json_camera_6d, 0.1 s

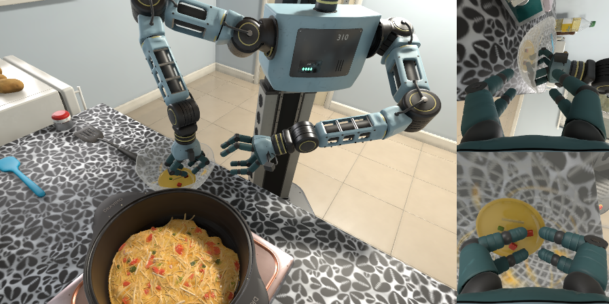R -129 66 877, -4 77 64, 90 -25 36, 14, tips 19 -15 109, 19 15 110, -19 15 109, -19 -14 109. L 5 20 816, -93 28 24, -37 -72 -58, 57, tips 19 37 131, 19 -37 131, -19 -37 131, -19 37 131. Camera 635, 4 -77 -63
{"right": {"position": [-0.129, 0.066, 0.877], "rotation": [-0.440, -0.588, 0.679, 0.897, -0.250, 0.364], "gripper": 0.014, "thumb": [0.019, -0.015, 0.109], "index": [0.019, 0.015, 0.110], "middle": [-0.019, 0.015, 0.109], "ring": [-0.019, -0.014, 0.109]}, "left": {"position": [0.005, 0.020, 0.816], "rotation": [-0.015, 0.633, -0.774, -0.369, -0.723, -0.584], "gripper": 0.057, "thumb": [0.019, 0.037, 0.131], "index": [0.019, -0.037, 0.131], "middle": [-0.019, -0.037, 0.131], "ring": [-0.019, 0.037, 0.131]}}

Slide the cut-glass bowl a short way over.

{"right": {"position": [-0.131, 0.065, 0.877], "rotation": [-0.463, -0.588, 0.663, 0.885, -0.263, 0.384], "gripper": 0.014, "thumb": [0.019, -0.015, 0.109], "index": [0.019, 0.015, 0.109], "middle": [-0.019, 0.015, 0.109], "ring": [-0.019, -0.015, 0.109]}, "left": {"position": [-0.003, 0.023, 0.819], "rotation": [-0.015, 0.633, -0.774, -0.369, -0.723, -0.584], "gripper": 0.047, "thumb": [0.019, 0.032, 0.131], "index": [0.019, -0.032, 0.131], "middle": [-0.019, -0.032, 0.131], "ring": [-0.019, 0.032, 0.131]}}
